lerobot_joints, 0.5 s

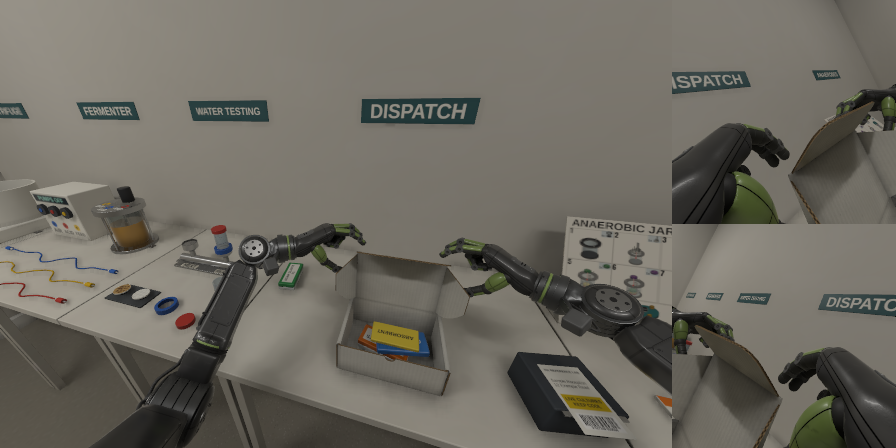R joints 61 51 -56 90 139 -29 -51, 582 -118 1018, 28 75 -60, 48 43 76, 70, tips 15 4 124, 24 89 125, 6 89 125, -10 40 66, -21 39 60. L joints 41 23 -7 90 91 -61 -32, 584 117 1020, 28 -75 -60, -48 43 -77, 70, tips 15 -4 124, 24 -89 125, 7 -90 125, -10 -40 66, -21 -39 59. Torso joints 342. Base. Camera 112 24 1341, 86 24 -44, 27 -96 0
{"right_j1.pos": 61.2, "right_j2.pos": 50.8, "right_j3.pos": -55.9, "right_j4.pos": 90.3, "right_j5.pos": 139.2, "right_j6.pos": -28.8, "right_j7.pos": -51.3, "right_grip.pos": 73, "right_thumb_x.pos": 14.8, "right_thumb_y.pos": 4.4, "right_thumb_z.pos": 124.3, "right_index_x.pos": 23.8, "right_index_y.pos": 89.3, "right_index_z.pos": 125.2, "right_middle_x.pos": 6.5, "right_middle_y.pos": 89.5, "right_middle_z.pos": 125.3, "right_ring_x.pos": -9.7, "right_ring_y.pos": 39.8, "right_ring_z.pos": 65.7, "right_little_x.pos": -21.1, "right_little_y.pos": 39.2, "right_little_z.pos": 59.6, "left_j1.pos": 40.8, "left_j2.pos": 22.5, "left_j3.pos": -6.5, "left_j4.pos": 89.7, "left_j5.pos": 90.6, "left_j6.pos": -61.2, "left_j7.pos": -31.6, "left_grip.pos": 73, "left_thumb_x.pos": 14.7, "left_thumb_y.pos": -4.5, "left_thumb_z.pos": 124.4, "left_index_x.pos": 23.5, "left_index_y.pos": -89.3, "left_index_z.pos": 125.0, "left_middle_x.pos": 6.5, "left_middle_y.pos": -89.5, "left_middle_z.pos": 125.2, "left_ring_x.pos": -9.6, "left_ring_y.pos": -40.5, "left_ring_z.pos": 66.1, "left_little_x.pos": -21.0, "left_little_y.pos": -38.7, "left_little_z.pos": 59.2, "t1.pos": 341.6, "forward.pos": 0.0, "left.pos": 0.0, "turn_left.pos": 0.0}

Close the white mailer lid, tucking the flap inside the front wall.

{"right_j1.pos": 70.9, "right_j2.pos": 51.9, "right_j3.pos": -69.0, "right_j4.pos": 95.1, "right_j5.pos": 132.9, "right_j6.pos": -19.8, "right_j7.pos": -36.8, "right_grip.pos": 75, "right_thumb_x.pos": 14.9, "right_thumb_y.pos": 3.7, "right_thumb_z.pos": 124.3, "right_index_x.pos": 23.8, "right_index_y.pos": 90.0, "right_index_z.pos": 125.1, "right_middle_x.pos": 6.5, "right_middle_y.pos": 90.3, "right_middle_z.pos": 125.3, "right_ring_x.pos": -10.0, "right_ring_y.pos": 39.9, "right_ring_z.pos": 65.3, "right_little_x.pos": -20.8, "right_little_y.pos": 39.2, "right_little_z.pos": 59.7, "left_j1.pos": 41.0, "left_j2.pos": 22.2, "left_j3.pos": -10.8, "left_j4.pos": 94.8, "left_j5.pos": 82.0, "left_j6.pos": -58.5, "left_j7.pos": -19.1, "left_grip.pos": 75, "left_thumb_x.pos": 14.8, "left_thumb_y.pos": -3.7, "left_thumb_z.pos": 124.4, "left_index_x.pos": 23.5, "left_index_y.pos": -89.5, "left_index_z.pos": 124.9, "left_middle_x.pos": 6.5, "left_middle_y.pos": -90.1, "left_middle_z.pos": 125.2, "left_ring_x.pos": -9.6, "left_ring_y.pos": -40.5, "left_ring_z.pos": 65.5, "left_little_x.pos": -20.7, "left_little_y.pos": -38.7, "left_little_z.pos": 59.1, "t1.pos": 340.7, "forward.pos": 0.0, "left.pos": 0.0, "turn_left.pos": 0.0}
